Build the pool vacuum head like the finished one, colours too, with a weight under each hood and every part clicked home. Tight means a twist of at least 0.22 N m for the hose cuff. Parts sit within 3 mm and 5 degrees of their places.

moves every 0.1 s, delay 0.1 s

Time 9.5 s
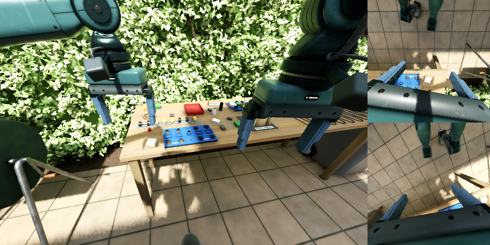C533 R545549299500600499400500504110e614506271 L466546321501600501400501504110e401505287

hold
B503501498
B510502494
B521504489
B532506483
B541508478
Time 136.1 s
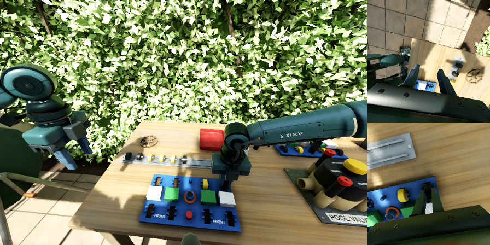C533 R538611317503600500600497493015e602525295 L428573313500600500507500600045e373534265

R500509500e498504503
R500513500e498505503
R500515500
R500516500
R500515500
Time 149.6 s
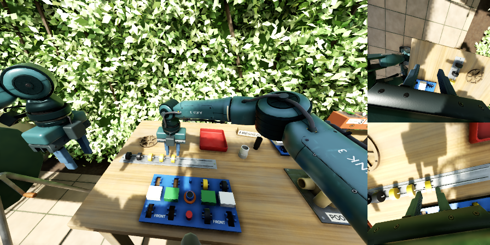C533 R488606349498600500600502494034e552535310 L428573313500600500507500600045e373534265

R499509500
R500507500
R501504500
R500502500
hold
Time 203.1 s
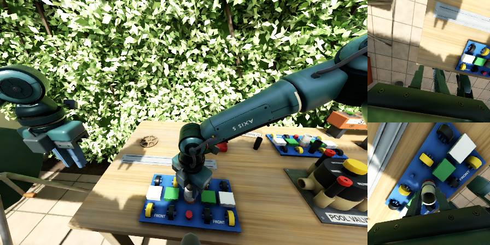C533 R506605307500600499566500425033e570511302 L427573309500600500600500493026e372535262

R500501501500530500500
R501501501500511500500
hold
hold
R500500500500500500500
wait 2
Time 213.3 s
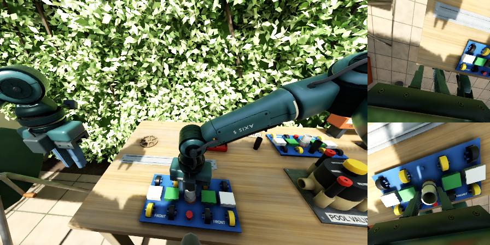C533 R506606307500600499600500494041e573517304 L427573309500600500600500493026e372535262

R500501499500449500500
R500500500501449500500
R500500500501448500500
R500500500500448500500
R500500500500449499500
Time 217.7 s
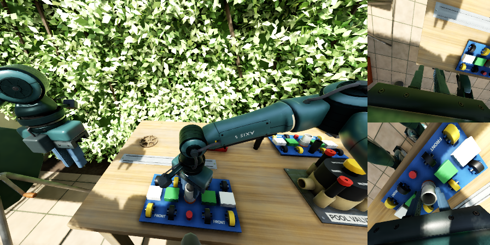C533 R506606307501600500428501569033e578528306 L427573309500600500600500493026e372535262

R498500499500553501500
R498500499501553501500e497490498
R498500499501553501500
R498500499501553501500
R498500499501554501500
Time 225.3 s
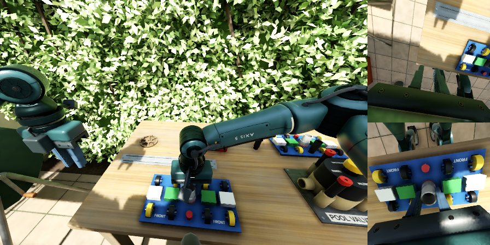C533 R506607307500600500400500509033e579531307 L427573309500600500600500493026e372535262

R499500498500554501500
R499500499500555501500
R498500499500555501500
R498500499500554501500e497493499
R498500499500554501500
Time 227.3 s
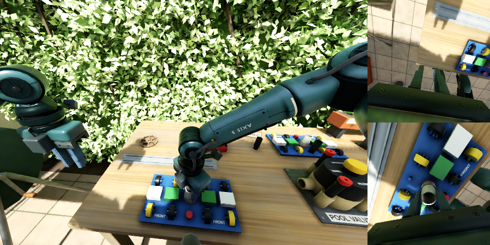C533 R506607307500600500557499418034e571514303 L427573309500600500600500493026e372535262

R500499500500503500505
hold
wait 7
R500498500500500500490
hold
hold
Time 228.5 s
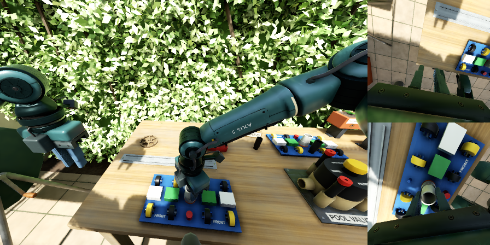C533 R506607307500600499552499415033e571513303 L427573309500600500600500493026e372535262

hold
R499499500501501500500
R499499500501502500500
hold
R500499500500502501500
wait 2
R499499500500501500511
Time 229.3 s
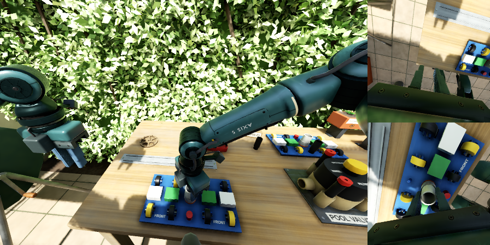C533 R506607307500600500551499414033e571513303 L427573309500600500600500493026e372535262

hold
R500499500
hold
R501499500
R500492500
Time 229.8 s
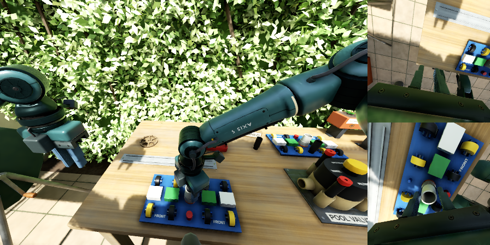C533 R506607307500600500551499414044e570513302 L427573309500600500600500493026e372535262

R500484500
R500479500
R502479500
R507486504
R514494510
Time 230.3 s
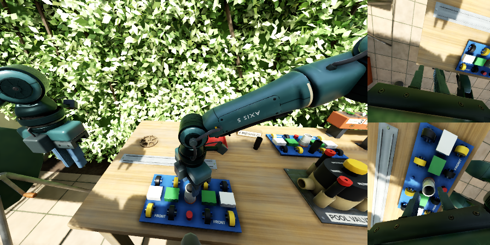C533 R507598308500600500551500414044e573509300 L427573309500600500600500493026e372535262

R525499519500499500500
R535501526500498500500
R542502529500497500500
R544501530500497500500
R544500531500497500500
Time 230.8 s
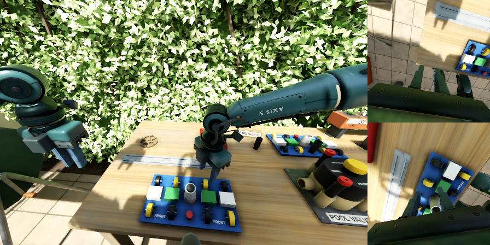C533 R524597320500600500554500416044e587512297 L427573309500600500600500493026e372535262

R543500531500497500500
R543501531500497499500
R543500531e518508492
R543500531501498500500e515506492
R544500531501497500500
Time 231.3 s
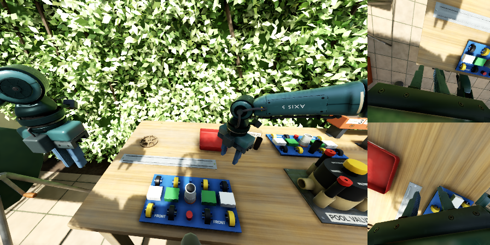C533 R547597337500600499558500418044e601518292 L427573309500600500600500493026e372535262

R544500531500497499500
R543500531500497499500
R542500530500497500500
R543500530500497500500
R542500530
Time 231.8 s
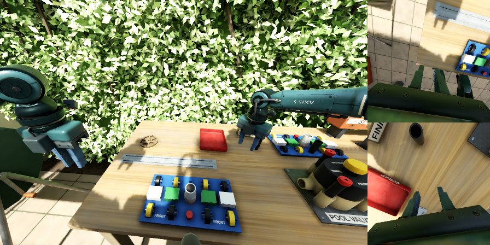C533 R571597355499600499562500422044e606524291 L427573309500600500600500493026e372535262

R541500530501498499500
R540500530501497499500
R536500526500497500500
R526500519500498500500
R515500512
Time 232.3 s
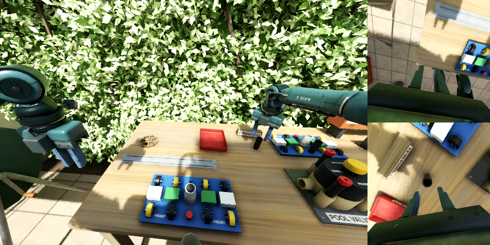C533 R592597370499600499566500425044e603531296 L427573309500600500600500493026e372535262

R506500506
hold
hold
hold
R501505500
R501511500501499499500
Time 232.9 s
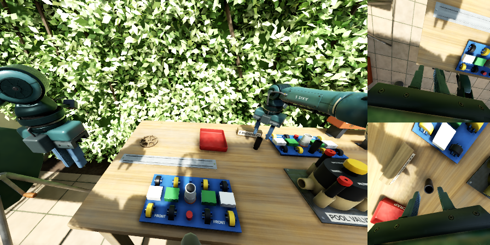C533 R594598372500600500566500425044e600533298 L427573309500600500600500493026e372535262

R501516500
R500518500
R500516500
R500512500
R499507500
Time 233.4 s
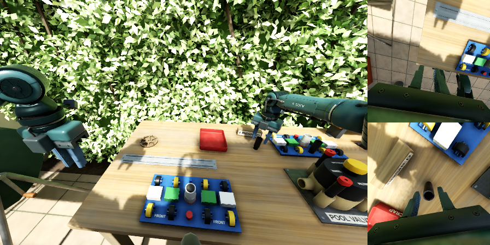C533 R595605372501600500567500425044e601536298 L427573309500600500600500493026e372535262

R499504500
R500502500
hold
hold
R500500500500500500460
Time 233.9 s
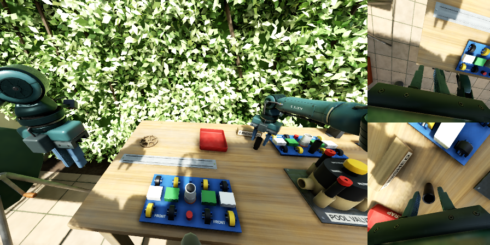C533 R594608372501600500567500426044e601538298 L427573309500600500600500493026e372535262

R500500500500500500460
R500500500500500500461
hold
hold
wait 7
R500492500
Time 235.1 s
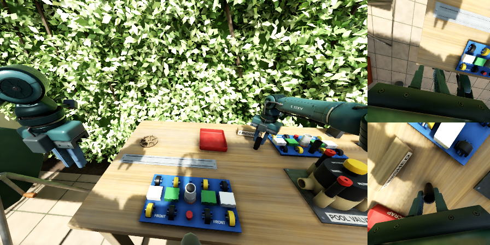C533 R594608372501600500567500426025e601538298 L427573309500600500600500493026e372535262

R499482500
R497472498
R492469495
R481474489500499500500e504478493
R470482483500497500500
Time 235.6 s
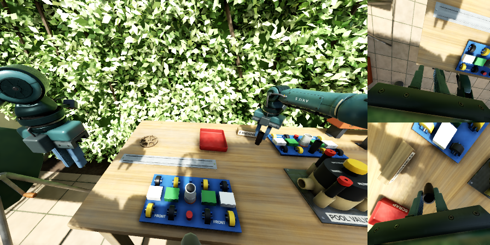C533 R593597371501600501567500426025e602532297 L427573309500600500600500493026e372535262

R463489479500497501500
R459492477499497501500
R456494476499496500500
R456495475500496500500
R457496475500496501500
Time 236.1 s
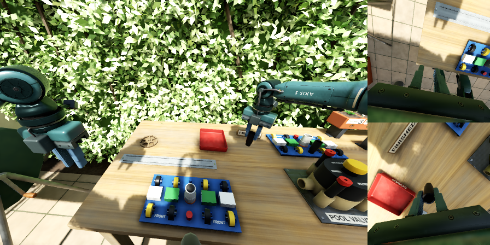C533 R573591360501600500571500430025e604523292 L427573309500600500600500493026e372535262

R457497476499496501500
R457498477499496500500
R456499476500496500500e487489504
R456500475500497501500e485489505
R458502476500497501500e483492507
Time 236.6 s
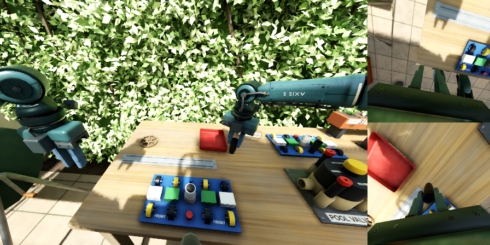C533 R549589346501600500576500435025e600518293 L427573309500600500600500493026e372535262

R458503476500496500500
R456504476499496500500
R456505476499496501500
R457506475500496501500
R459507477500497500500
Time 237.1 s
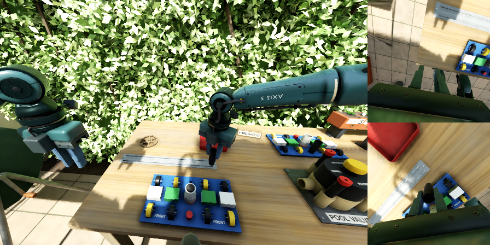C533 R526591332500600500580500440025e589514297 L427573309500600500600500493026e372535262

R461508478500497500500
R471510484
R482510490500498501500
R492509495
R498507499
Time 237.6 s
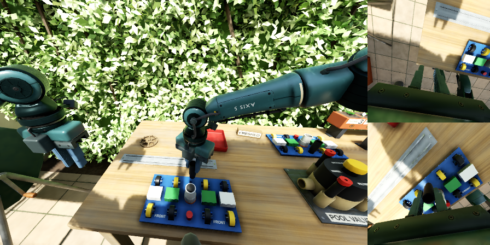C533 R508596322500600500583500444025e576514302 L427573309500600500600500493026e372535262

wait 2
R500500500
hold
R500501500
R500506500
R500511500
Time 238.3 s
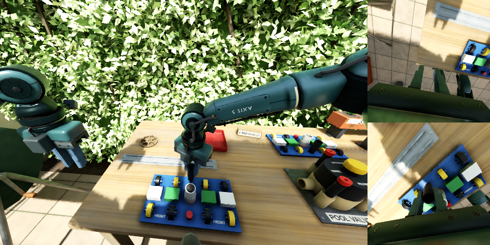C533 R507598321500600500583500445025e575515303 L427573309500600500600500493026e372535262

R500511500
R500508500
hold
hold
R500506500
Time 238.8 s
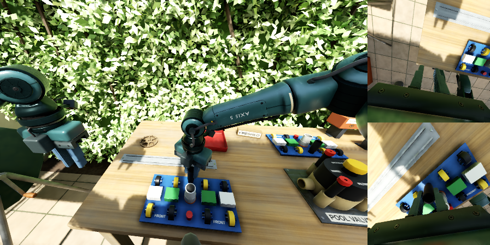C533 R508602321500600500583500445025e575517303 L427573309500600500600500493026e372535262

R500510500
R500512500e495502502
R500514500e495503502
R500516500
R500515500
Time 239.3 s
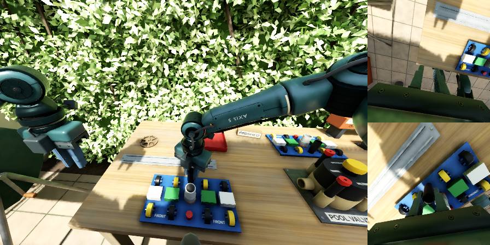C532 R507605322500600500583500445025e573517304 L427573309500600500600500493026e372535263

R500516500
R500515500
R500511500
R500506500
R500501500
R500498500
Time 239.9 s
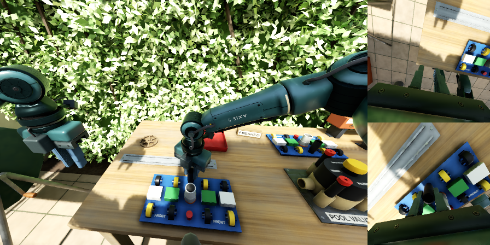C533 R507604322500600500583500445025e573517304 L427573309500600500600500493026e372535262

R500497500
hold
hold
R500498500
R500499500500500500511
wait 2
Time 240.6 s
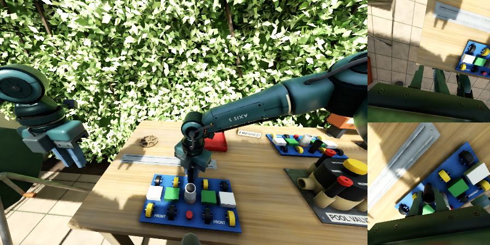C533 R507604321500600500583500445032e574517304 L427573309500600500600500493026e372535262

hold
R500500500
R500493500
R500485500
R500480500
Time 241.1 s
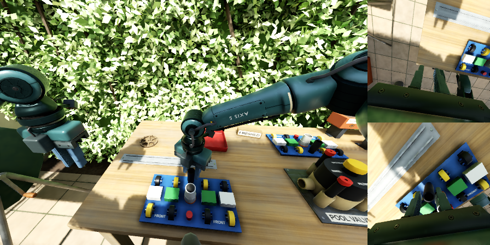C533 R507602322500600500583500445036e574516303 L427573309500600500600500493026e372535262

R501480499
R506486499
R513494499
R526499499
R538500498500500500540
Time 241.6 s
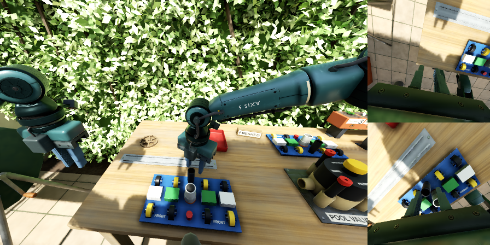C533 R512594321500600500583500445036e578513301 L427573309500600500600500493026e372535262

R545499498500500500540
R547497498500500500540
R547492497499500499540
R549486497499500499540
R548482497500500500540e537499468
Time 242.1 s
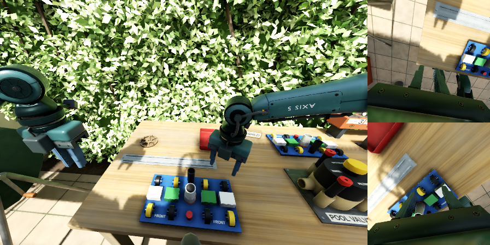C533 R539591320500600500583500445073e604513287 L427573309500600500600500493026e372535262

R547481497500500500537e533500467
R547481497
R547481497
R546482498
R546481498
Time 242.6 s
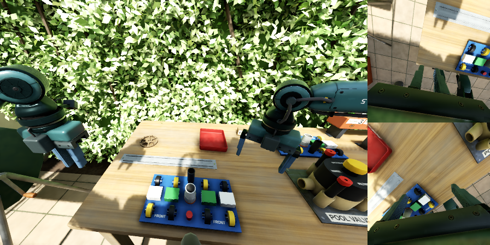C533 R562581319499600500583501445110e618515272 L427573309500600500600500493026e372535262

R544482498
R539484498e513508477
R527489499e507504485
R515493499
R506498500
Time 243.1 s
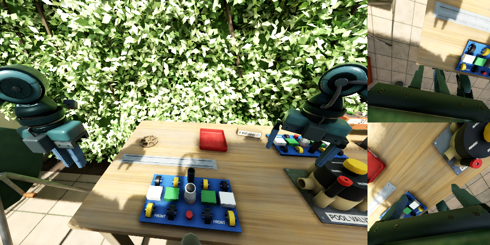C533 R582573318499600500583501445110e628521259 L427573309500600500600500493026e372535262

hold
R500500500
hold
hold
hold
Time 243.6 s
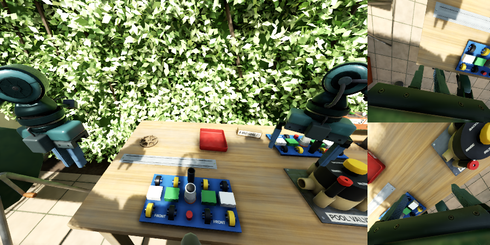C533 R583573318500600500583500445110e628521258 L427573309500600500600500493026e372535262

hold
hold
hold
hold
hold
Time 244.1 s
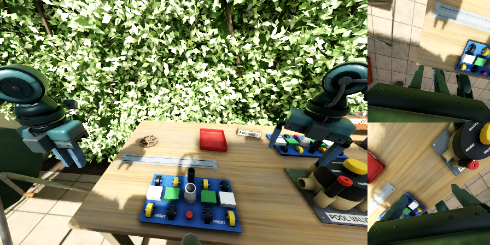C533 R583573318500600500583500445110e628521258 L427573309500600500600500493026e372535262

done
